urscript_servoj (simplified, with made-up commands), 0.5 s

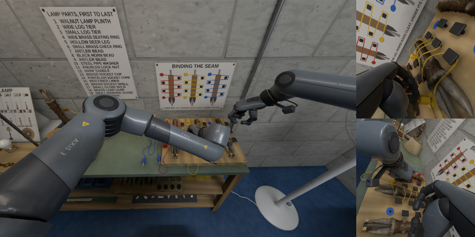R joints 100 97 -97 113 131 -52 -41, 530 -272 923, 0 0 -100, 45 90 0, 4, tips 18 32 107, 25 60 109, 6 44 75, -13 40 67. L joints 94 18 -99 98 55 -98 102, 530 -64 798, 4 42 -91, -99 -10 -9, 0, tips 15 -41 106, 24 -49 108, 6 -45 63, -14 -43 56. Torso joints 517. Base. Head 0 40. Camera 135 -1 1281, 77 0 -64, 0 -100 0
right: servoj([1.7405, 1.6966, -1.6848, 1.9715, 2.2786, -0.9114, -0.7098])
right: rq_move(245)
right: set_thumb([0.018, 0.032, 0.107])
right: set_index([0.025, 0.060, 0.109])
right: set_middle([0.006, 0.044, 0.075])
right: set_ring([-0.013, 0.040, 0.067])
left: servoj([1.6391, 0.3199, -1.7192, 1.7171, 0.9675, -1.7059, 1.7805])
left: rq_move(255)
left: set_thumb([0.015, -0.041, 0.106])
left: set_index([0.024, -0.049, 0.108])
left: set_middle([0.006, -0.045, 0.063])
left: set_ring([-0.014, -0.043, 0.056])
set_torso([0.517])
set_base([0.000, 0.000, 0.0000])
set_head([-0.0015, 0.6968])

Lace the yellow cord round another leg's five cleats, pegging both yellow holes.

right: servoj([1.7409, 1.6947, -1.6847, 1.9706, 2.2778, -0.9115, -0.7082])
right: rq_move(244)
right: set_middle([0.006, 0.043, 0.075])
left: servoj([1.6361, 0.3246, -1.7239, 1.7193, 0.9654, -1.7038, 1.7815])
left: set_thumb([0.018, -0.047, 0.104])
left: set_index([0.023, -0.043, 0.104])
left: set_ring([-0.013, -0.043, 0.056])
set_base([0.000, 0.000, -0.0003])
